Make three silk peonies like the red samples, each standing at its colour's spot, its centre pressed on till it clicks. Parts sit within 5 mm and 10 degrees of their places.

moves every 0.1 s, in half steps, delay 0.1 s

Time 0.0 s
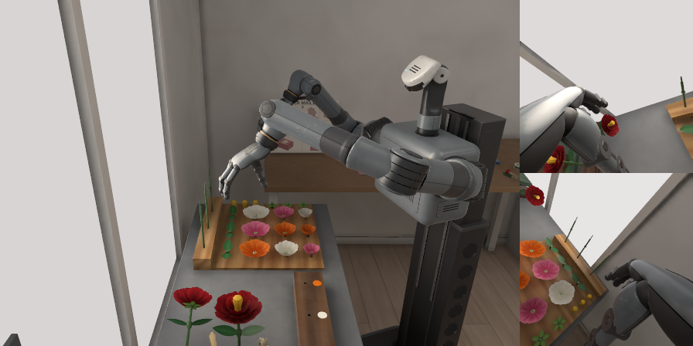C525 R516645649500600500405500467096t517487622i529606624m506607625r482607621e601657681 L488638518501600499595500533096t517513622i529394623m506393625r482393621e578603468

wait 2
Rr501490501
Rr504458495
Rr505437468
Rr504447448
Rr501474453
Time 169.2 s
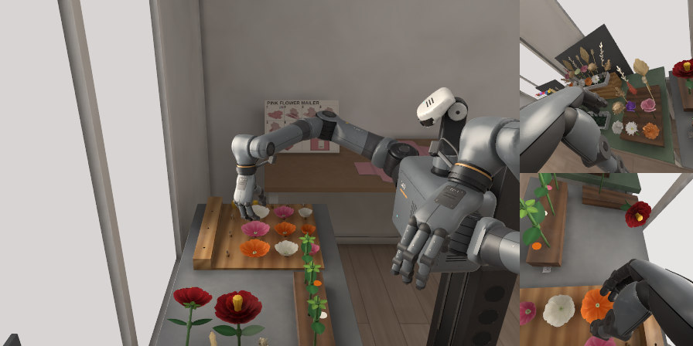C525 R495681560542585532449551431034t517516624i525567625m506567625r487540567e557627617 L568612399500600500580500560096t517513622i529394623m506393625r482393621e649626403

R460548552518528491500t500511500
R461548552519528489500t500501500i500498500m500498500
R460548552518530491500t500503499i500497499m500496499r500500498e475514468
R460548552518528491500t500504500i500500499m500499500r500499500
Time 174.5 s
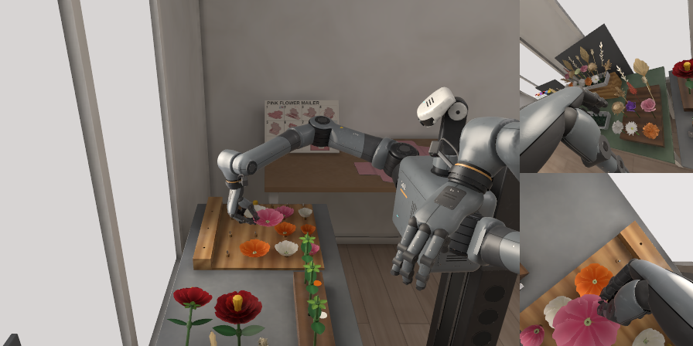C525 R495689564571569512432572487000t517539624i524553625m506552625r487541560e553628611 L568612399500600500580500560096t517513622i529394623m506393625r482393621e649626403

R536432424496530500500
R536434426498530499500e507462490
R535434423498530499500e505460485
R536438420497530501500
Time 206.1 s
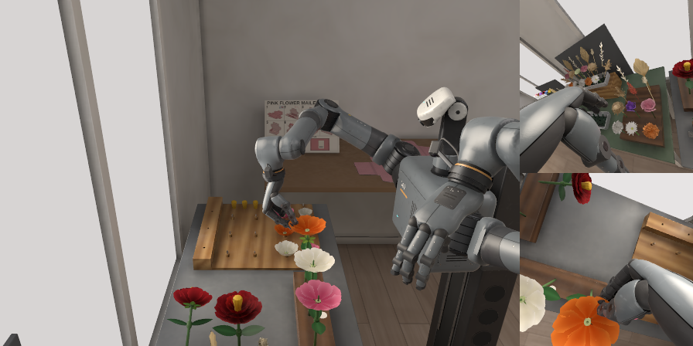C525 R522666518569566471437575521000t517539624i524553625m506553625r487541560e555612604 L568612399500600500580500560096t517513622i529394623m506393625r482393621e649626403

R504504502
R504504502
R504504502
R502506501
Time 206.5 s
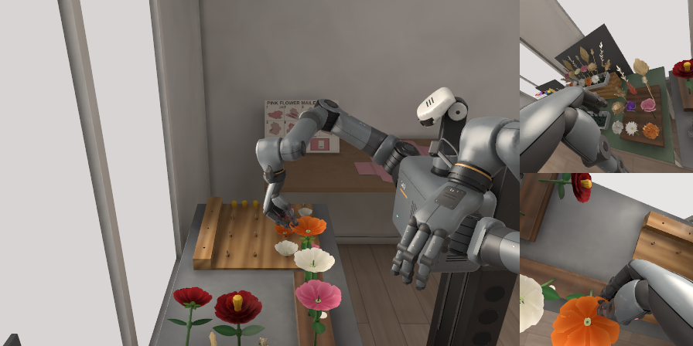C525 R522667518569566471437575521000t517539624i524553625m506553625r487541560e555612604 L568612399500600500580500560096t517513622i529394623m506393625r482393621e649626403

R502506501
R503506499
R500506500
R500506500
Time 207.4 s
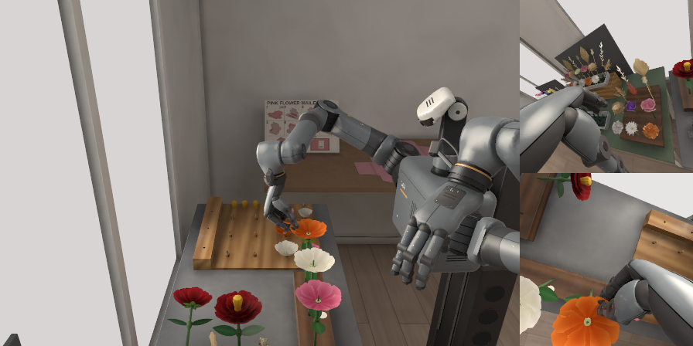C525 R523669518569566471437575521000t517539624i524553625m506553625r487541560e555613605 L568612399500600500580500560096t517513622i529394623m506393625r482393621e649626403

R503514504
R501512503t500505498i500497499m500499499e502496501
Rt500502500i500499500m500499500
R500502500t500500501i500501500m500501500
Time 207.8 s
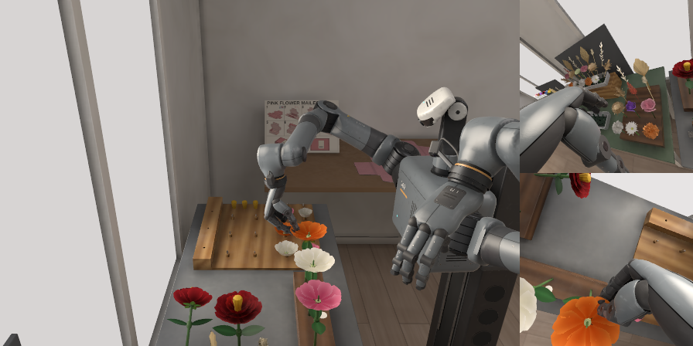C525 R523672519569566471437575521000t516539623i524553625m506553625r487541560e555613605 L568612399500600500580500560096t517513622i529394623m506393625r482393621e649626403

Rt500499500i500502500m500501500
Rt501498500i500502500m500502500
Rt501497500i500503500m500503500
Rt500494500i501507500m500506500r500500501
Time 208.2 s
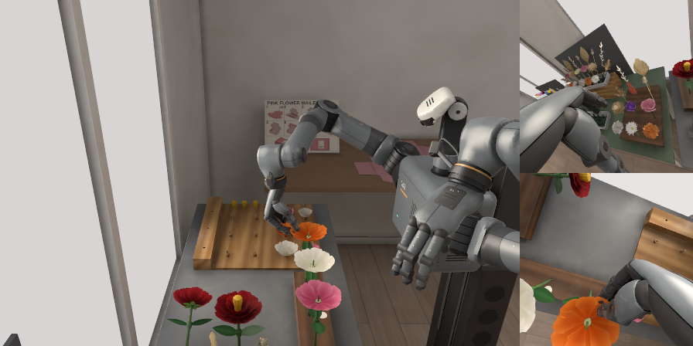C525 R523672519569566471437575521001t516537624i524555625m506554625r487541560e555613605 L568612399500600500580500560096t517513622i529394623m506393625r482393621e649626403

Rt500490499i501511499m500510499r500499504
Ri501511499m500510499r500499505
Rm500507500r500499505
Ri500503500
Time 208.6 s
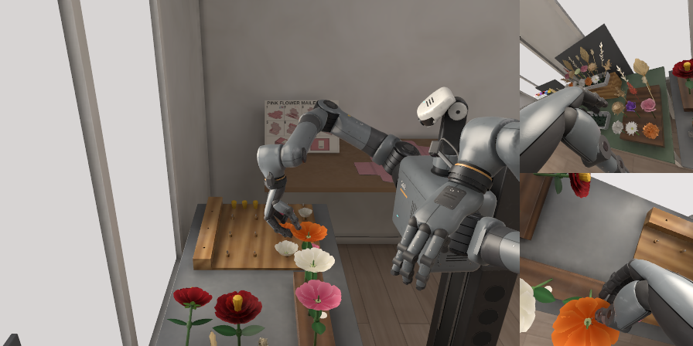C525 R523672519569566471437575521019t517529624i525564625m506564624r487540563e555613605 L568612399500600500580500560096t517513622i529394623m506393625r482393621e649626403

Rr500500502
hold
hold
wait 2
R491492505
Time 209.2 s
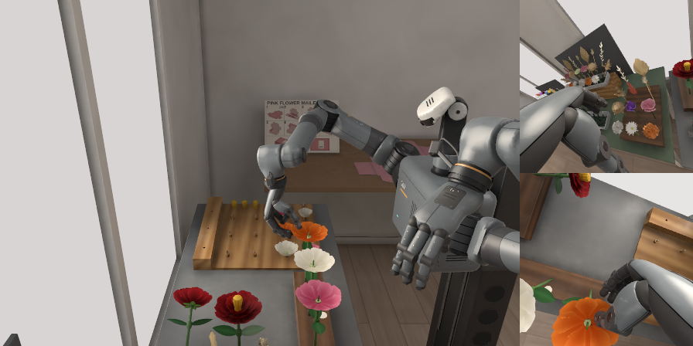C525 R523672519569566471437575521024t517526623i525567625m506567625r487540566e555613605 L568612399500600500580500560096t517513622i529394623m506393625r482393621e649626403

R481484507
R475476510499496502500
R475470515498492504500
R482460520497488507500
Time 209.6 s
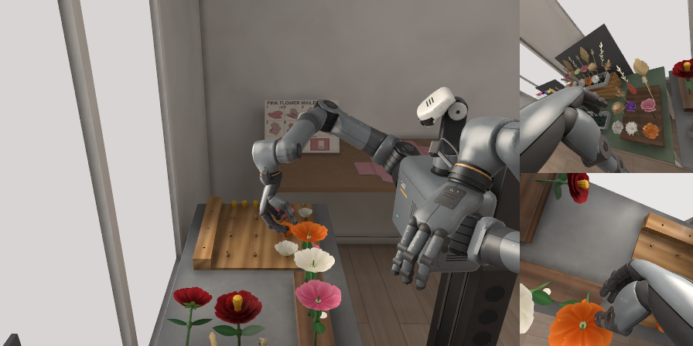C525 R519668521569566472436575520024t517526623i525567625m506567625r487540566e555613605 L568612399500600500580500560096t517513622i529394623m506393625r482393621e649626403

R488456525496482509500t500497500i500503500m500504500
R496474536493476510500t500491500i501509500m500509500
R502496547491472514500t500486500i501514500m500514500
R504516555490468515500t500483500i502517500m500517500
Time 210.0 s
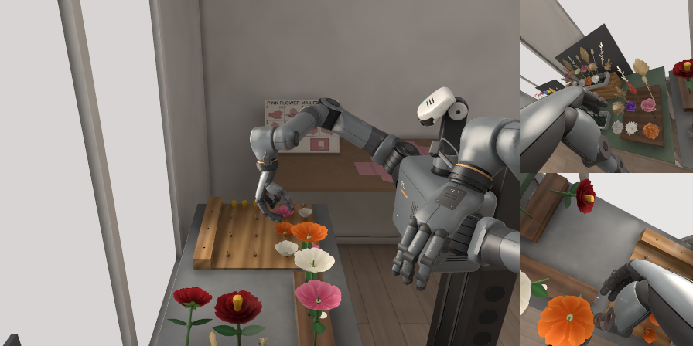C525 R517662529568571480428569504039t517519623i526575625m506575625r487540566e558613610 L568612399500600500580500560096t517513622i529394623m506393625r482393621e649626403

R504522560490468515500t500482500i502517500m500518500
R504526560491468514500t500482500i502517500m500518500e534512550
R505526558490468515500
R505526558492468516500
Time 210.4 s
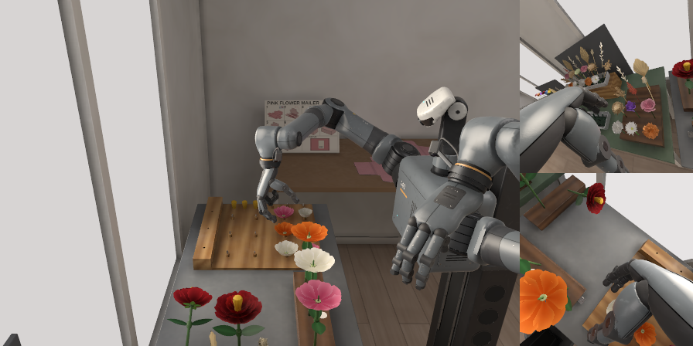C525 R517667540564576489423562484078t517500623i528594625m506594625r487540566e563615619 L568612399500600500580500560096t517513622i529394623m506393625r482393621e649626403

R507526559492468516500
R506526561490468515500
R506526561491468514500
R506526561491468514500
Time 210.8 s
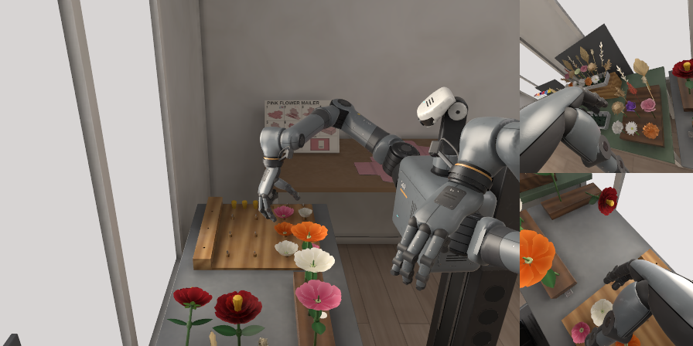C525 R519673553556583498423551461085t517496623i528597625m506598625r487540566e572619629 L568612399500600500580500560096t517513622i529394623m506393625r482393621e649626403

R506526561490468515500
R507526559490468515500
R507526559492468516500
R506526561492468516500
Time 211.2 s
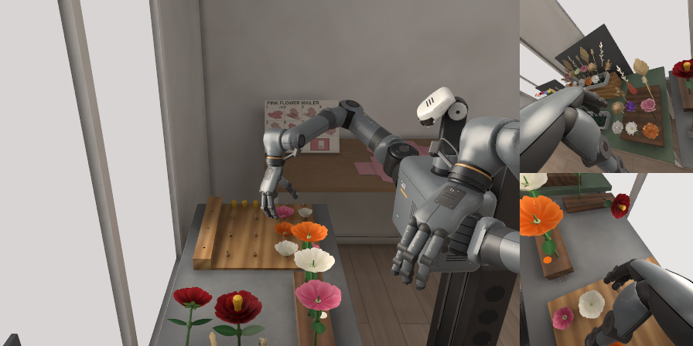C525 R520679568544590505431537438085t517496623i528597625m506598625r487540566e584622638 L568612399500600500580500560096t517513622i529394623m506393625r482393621e649626403

R506528561491468514500
R506528561491468514500
R506526561490468515500
R506526561492466516500
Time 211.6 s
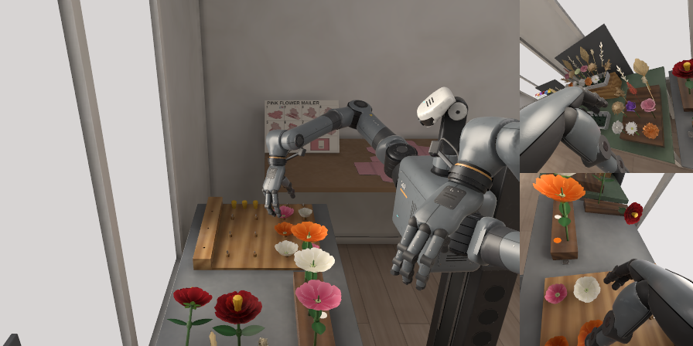C525 R521685581532594508445525420085t517496623i528597625m506598625r487540566e593624642 L568612399500600500580500560096t517513622i529394623m506393625r482393621e649626403

R506526561492466516500
R508526562490468515500
R507526563490468515500
R507528563493468514500
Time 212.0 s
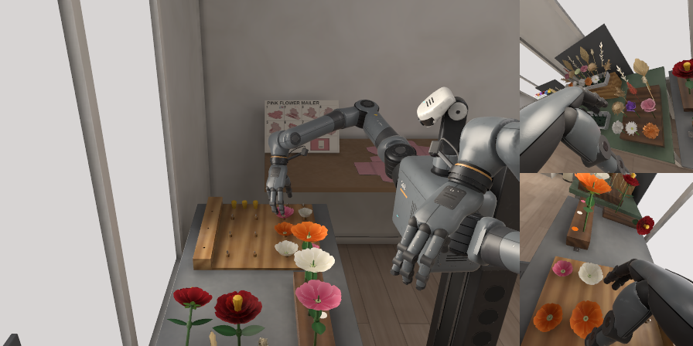C525 R522690593521598507461515409085t517496623i528597625m506598625r487540566e599624643 L568612399500600500580500560096t517513622i529394623m506393625r482393621e649626403

R506528561493468514500
R505528563490466515500
R506528565490466515500
R507530568493472514500
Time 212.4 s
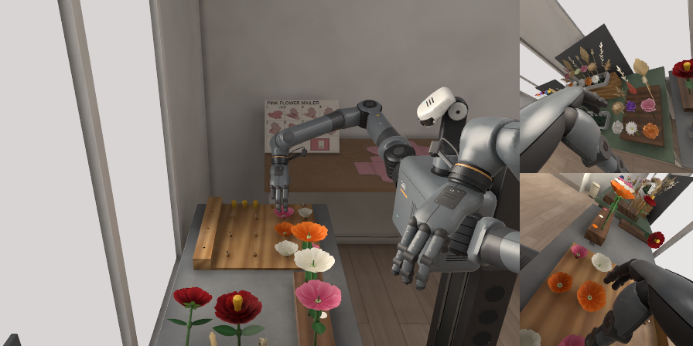C525 R522697608506600503486504401085t517496623i528597625m506598625r487540566e602625644 L568612399500600500580500560096t517513622i529394623m506393625r482393621e649626403

R507530568495476511500
R505528563497484507500
R504522551498490504500
R503516535
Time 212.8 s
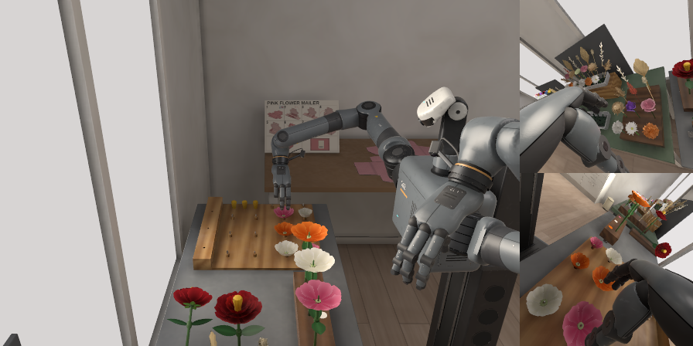C525 R523702620500600500498500400085t517496623i528597625m506598625r487540566e602626645 L568612399500600500580500560096t517513622i529394623m506393625r482393621e649626403

R501510521
hold
hold
R500500500
hold
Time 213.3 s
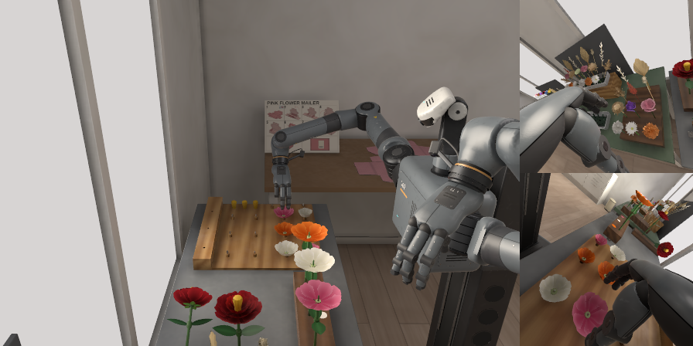C525 R524704624500600500499500400085t517496623i528597625m506598625r487540566e602626645 L568612399500600500580500560096t517513622i529394623m506393625r482393621e649626403

hold
R500508500
R500518500
R499528502e486500498
R497534501e486502498
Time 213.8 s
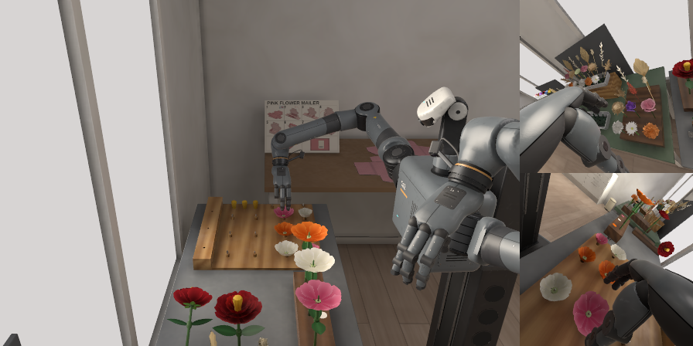C525 R524707624501600500499500400085t517496623i528597625m506598625r487540566e600627645 L568612399500600500580500560096t517513622i529394623m506393625r482393621e649626403

R497534501
R502534501t500504500i500497500m500498500
R500524500t500506500i500495500m500496500
R500514500t500506500
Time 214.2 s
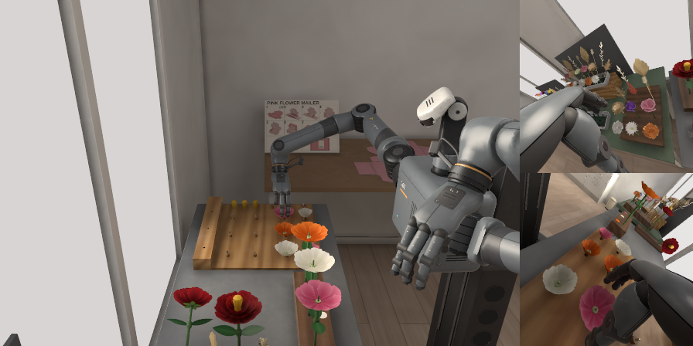C525 R523714624500600500499500400082t517498623i528596625m506597625r487540566e598629645 L568612399500600500580500560096t517513622i529394623m506393625r482393621e649626403

R500506500t500505500i500495500m500496500
Rt500501500i500496500m500496500
Ri500501500m500495500
Rt500505501i500499501m500500499
Rm500501500r500500498
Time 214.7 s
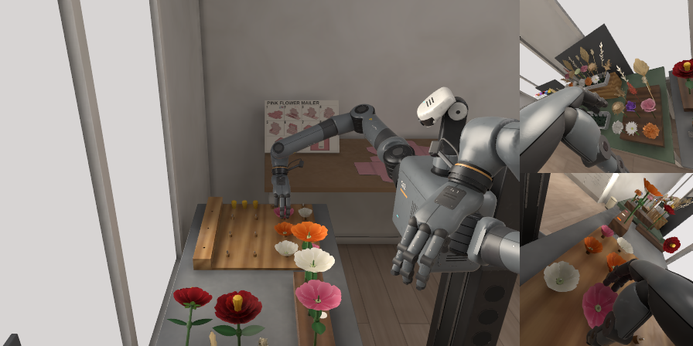C525 R523715624500600500499500400076t517500623i528592625m506592625r487540566e598629645 L568612399500600500580500560096t517513622i529394623m506393625r482393621e649626403

Ri500498500
Rr500500498
hold
hold
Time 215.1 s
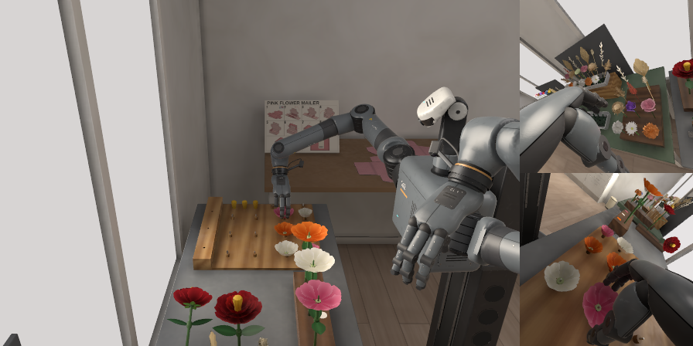C525 R523715624500600500499500400075t516502624i528592625m506594625r487540564e598629645 L568612399500600500580500560096t517513622i529394623m506393625r482393621e649626403

R501488498
R501474498
R500462496
R500458491
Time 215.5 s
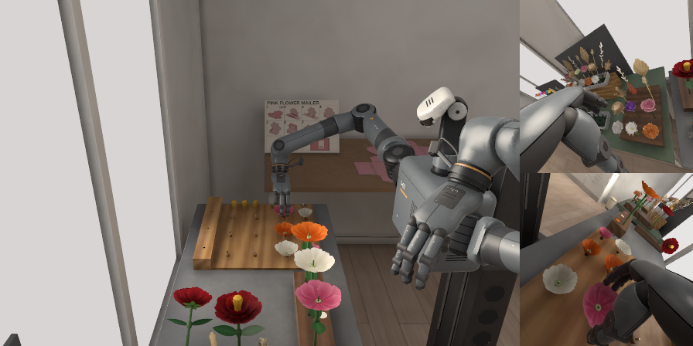C525 R523712624500600500499500400075t516502624i528593625m506594625r487540564e599628645 L568612399500600500580500560096t517513622i529394623m506393625r482393621e649626403

R500458471
R501458447
R500454427
R500448411
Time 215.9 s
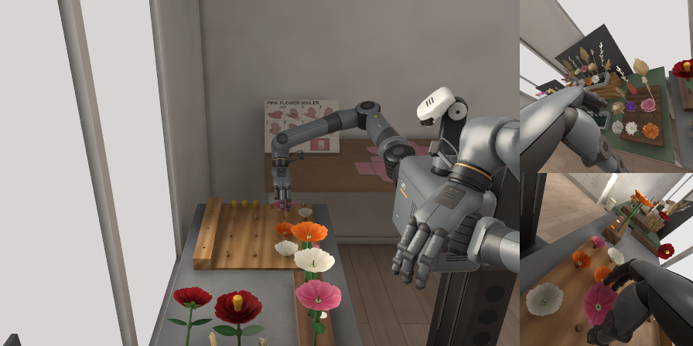C525 R523701613500600500499500400075t517502624i528593625m506594625r487540564e602625645 L568612399500600500580500560096t517513622i529394623m506393625r482393621e649626403

R500446407
R500446407
R499446406
R499446404
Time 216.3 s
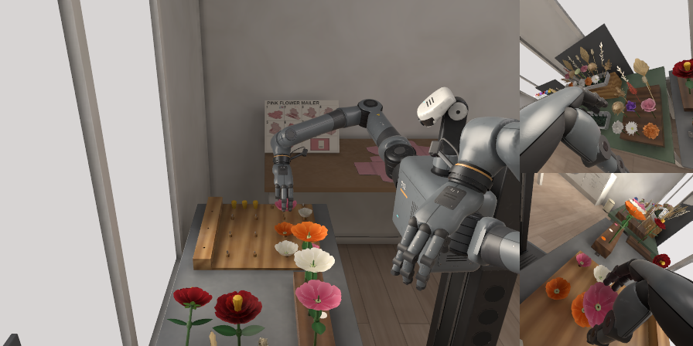C525 R523690593500600501499501400075t517502624i528593625m506594625r487540564e601623644 L568612399500600500580500560096t517513622i529394623m506393625r482393621e649626403

R499444404
R499444404
R500446407e466488488
R500446407
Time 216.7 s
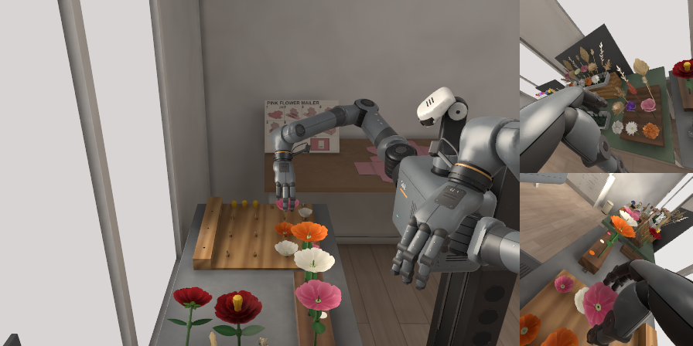C525 R524678573500600501499501400075t517502624i528593625m506594625r487540564e595622642 L568612399500600500580500560096t517513622i529394623m506393625r482393621e649626403

R499444404
R499446404
R499446404
R501446405
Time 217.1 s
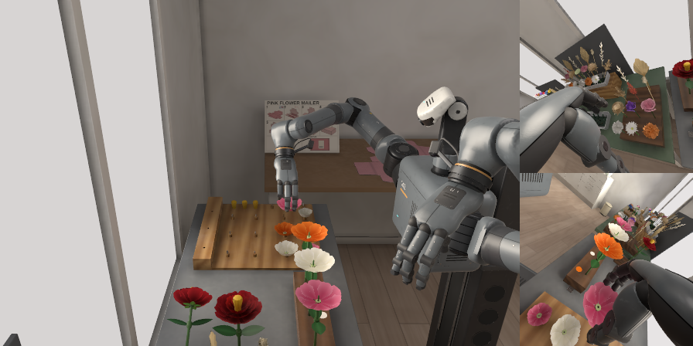C525 R524667555500600501499501400075t517502624i528593625m506594625r487540564e587620639 L568612399500600500580500560096t517513622i529394623m506393625r482393621e649626403

R500452402e445482462
R499460400e442478454
R499470395e439480446
R500478394e439484442
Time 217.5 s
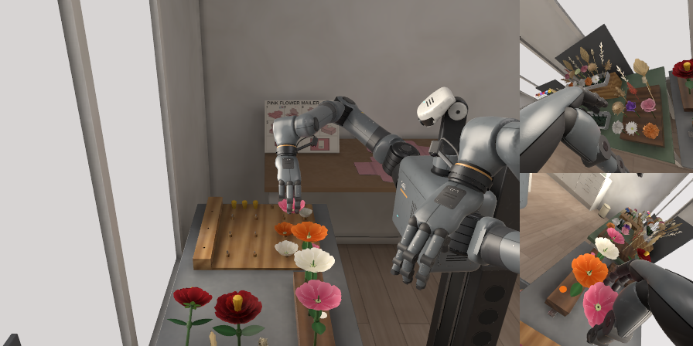C525 R524657530500600501499501400075t517502624i528593625m506594625r487540564e571616627 L568612399500600500580500560096t517513622i529394623m506393625r482393621e649626403

R500486394e442486436
R501492392e445486429
R501496392e450488425
R500496394e454488420
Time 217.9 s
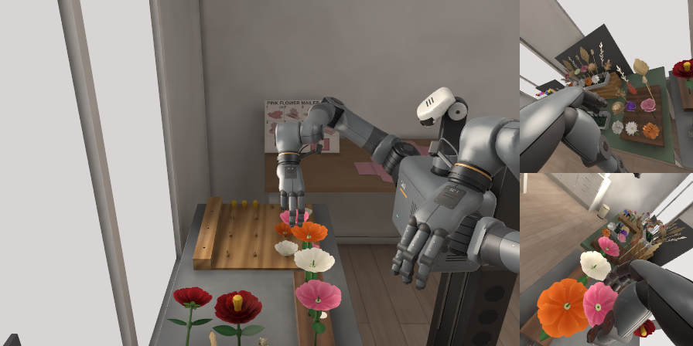C525 R524655507500600502499502400075t517502624i528593625m506594625r487540564e559613611 L568612399500600500580500560096t517513622i529394623m506393625r482393621e649626403

R499496391e459488414
R499498391e466488410
R499498391e472492407
R499496391e478494403
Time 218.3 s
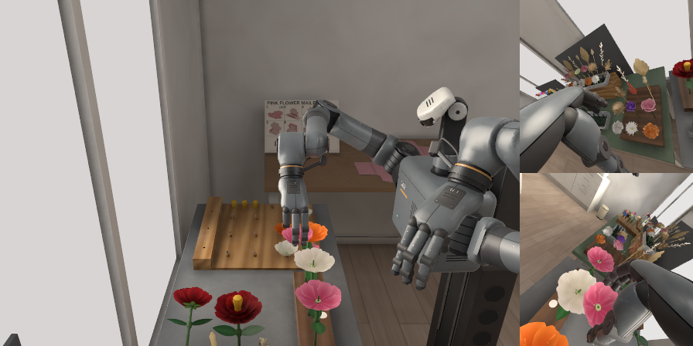C525 R524654483500600502499502400075t517502624i528593625m506594625r487540564e551610591 L568612399500600500580500560096t517513622i529394623m506393625r482393621e649626403

R498496393e485498402
R498496393e491500398
R498496402e499504406
R499498411e504506413
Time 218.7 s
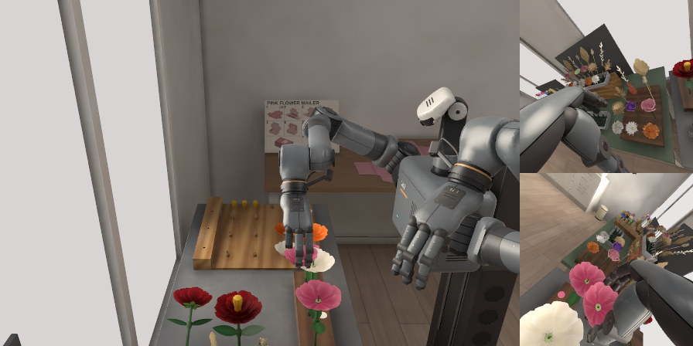C525 R524654463500600502499502400075t517502624i528593625m506595625r487540564e549610574 L568612399500600500580500560096t517513622i529394623m506393625r482393621e649626403

R499496428
R499498446
R497498465
R499498479
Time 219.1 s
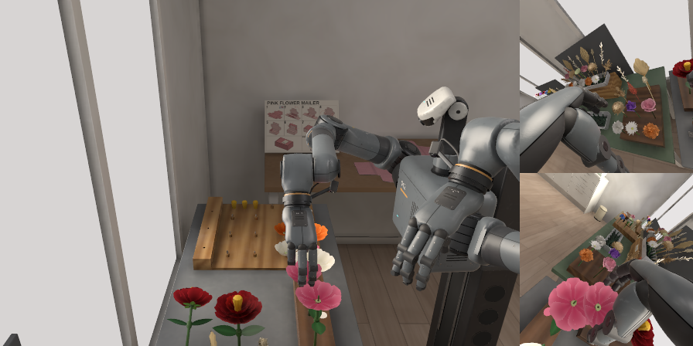C525 R524653449500600502499502400075t517502624i528593625m506595625r487540564e550612558 L568612399500600500580500560096t517513622i529394623m506393625r482393621e649626403

R500498491
hold
R499500502499500502500
R499500502
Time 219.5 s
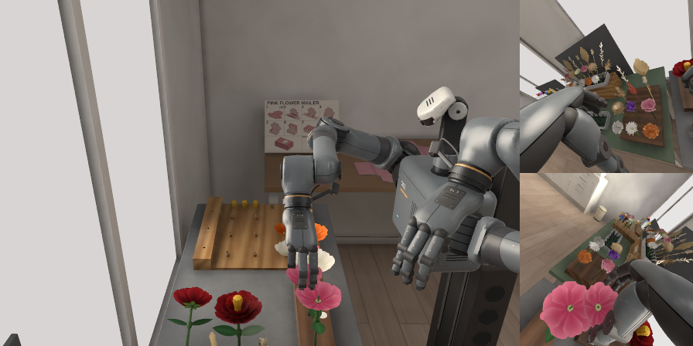C525 R524653447499600501499501400075t517502624i528593625m506594625r487540564e551612555 L568612399500600500580500560096t517513622i529394623m506393625r482393621e649626403

hold
R508506502
R520514505
R531522508
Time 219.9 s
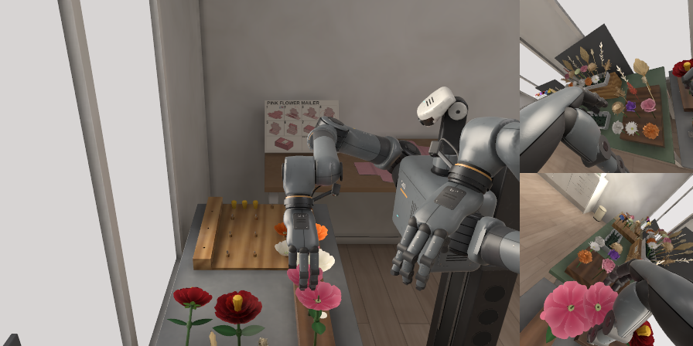C525 R525654447499600501499501400075t517502624i528593625m506594625r487540564e551612555 L568612399500600500580500560096t517513622i529394623m506393625r482393621e649626403

R539526512e499488524
R537526511e501488521
R527520509
R514514502
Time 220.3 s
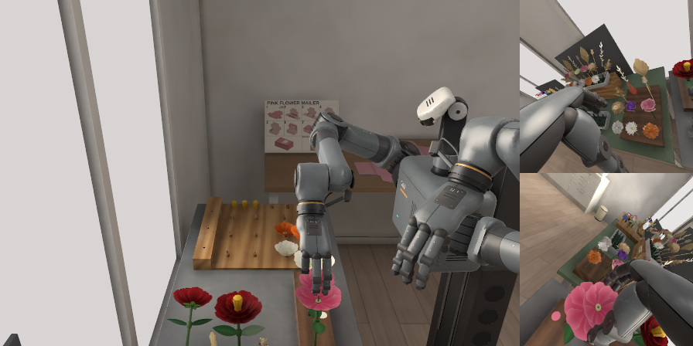C525 R533659449499600501499501400075t517502624i528593625m506594625r487540564e550610560 L568612399500600500580500560096t517513622i529394623m506393625r482393621e649626403

R504512497
R498510495
R497508496
R496506498
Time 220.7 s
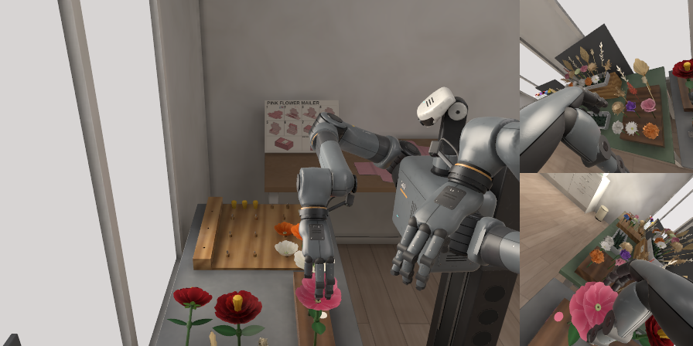C525 R533662449499600501499501400075t517502624i528593625m506594625r487540564e550611560 L568612399500600500580500560096t517513622i529394623m506393625r482393621e649626403

R498504499
R499504497
R499504497
R499504497
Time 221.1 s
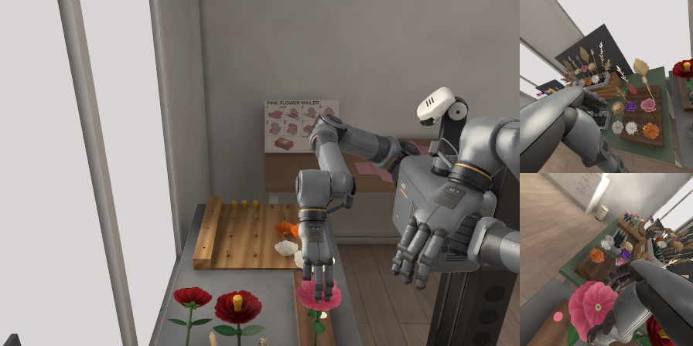C525 R533663448499600501499501400075t517502624i528593625m506594625r487540564e550611559 L568612399500600500580500560096t517513622i529394623m506393625r482393621e649626403

R499504497
R499506497
R498506499
R498506499
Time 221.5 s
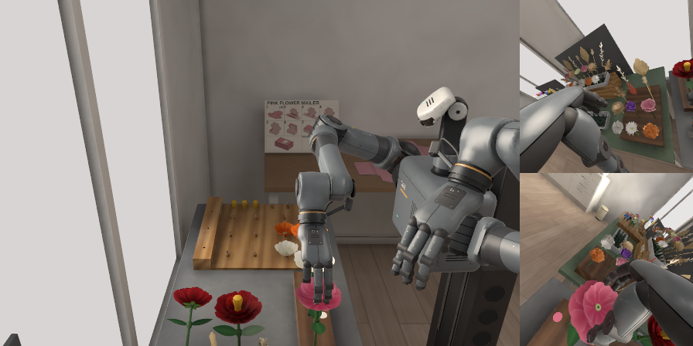C525 R533664447499600501499501400075t517502624i528593625m506594625r487540564e550612559 L568612399500600500580500560096t517513622i529394623m506393625r482393621e649626403

R498506499
R500504500
R500502500
hold
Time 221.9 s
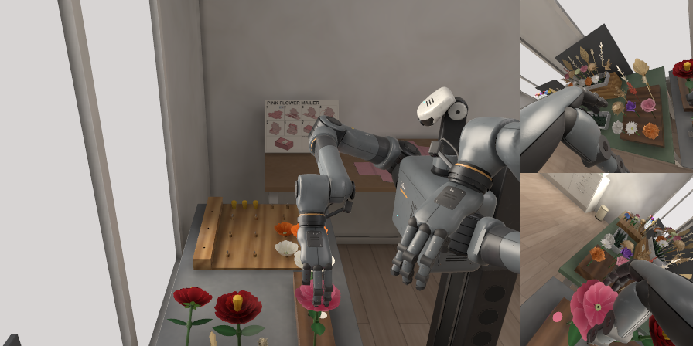C525 R532665447499600501499501400075t517502624i528593625m506594625r487540564e550613558 L568612399500600500580500560096t517513622i529394623m506393625r482393621e649626403

hold
R502504501
R502506501
R502506501
R502506501t501502500r500500499
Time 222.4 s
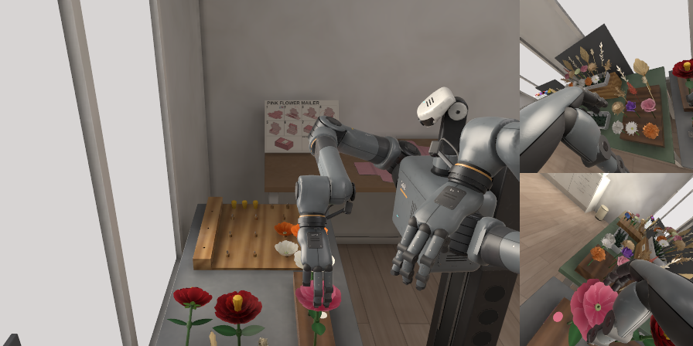C525 R533666447499600501499501400075t517502624i528593625m506594625r487540564e550613558 L568612399500600500580500560096t517513622i529394623m506393625r482393621e649626403

Rt500501500i500499500
Rt500499500i500501500m500501500r500500501
Rt500499500i500502500m500502500r500500501
Rt500498500i500502500m500503500
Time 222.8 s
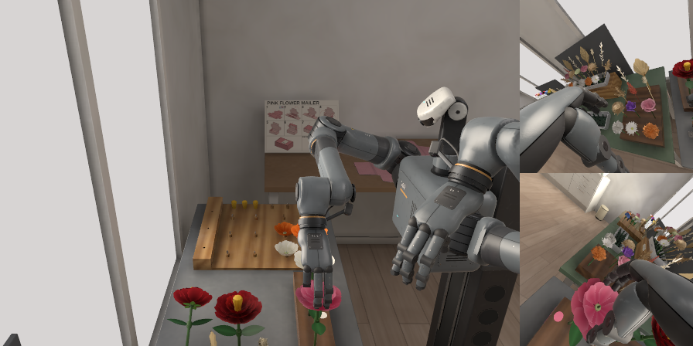C525 R533667447499600501499501400077t517501624i528593625m506595625r487540564e549613559 L568612399500600500580500560096t517513622i529394623m506393625r482393621e649626403

Rt500498500i500502500
Rt500497500i500502500m500501500r500500501
Rm500499500
Rm500499500r500500502
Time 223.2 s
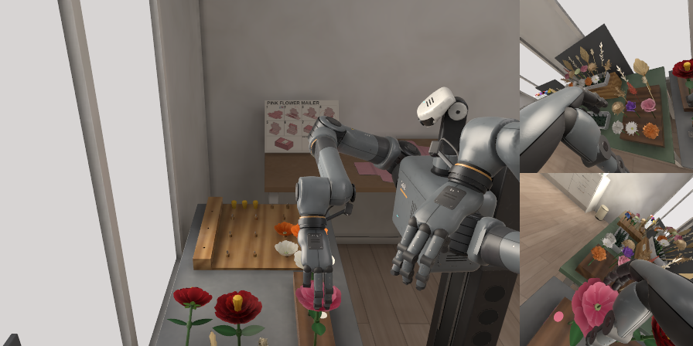C525 R533667447499600501499501400082t516498624i528596625m506597625r487540565e549613559 L568612399500600500580500560096t517513622i529394623m506393625r482393621e649626403

hold
hold
hold
hold
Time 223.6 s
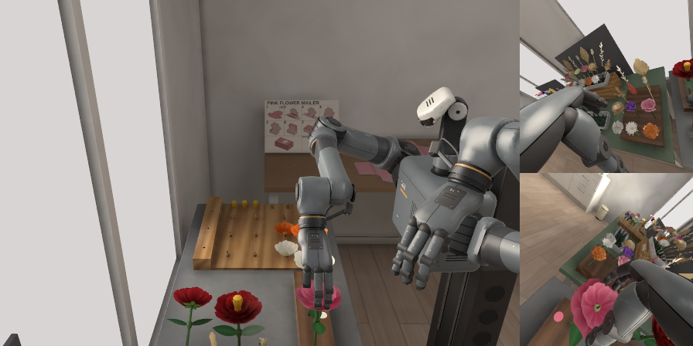C525 R533667447499600501499501400082t516497624i528596625m506596625r487540566e549613559 L568612399500600500580500560096t517513622i529394623m506393625r482393621e649626403

R499486502
R500474504t500498500i500501500m500502500
R499466515e505484513
R499466530i500501500e504480529
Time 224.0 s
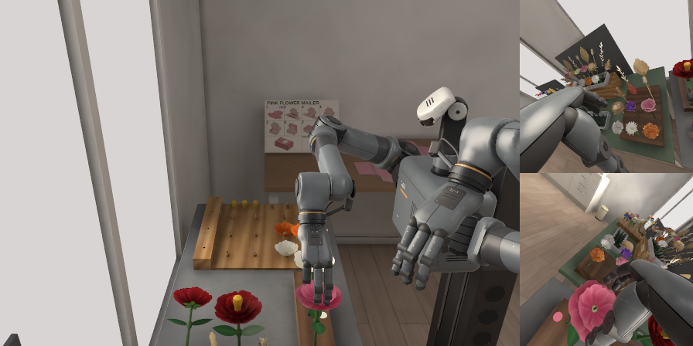C525 R533662449499600501499501400085t516496624i528597625m506598625r487540566e550611560 L568612399500600500580500560096t517513622i529394623m506393625r482393621e649626403

R496476560e498484559
R491492589e494492586
R489502606e499496599
R490502613501500498500e505500605
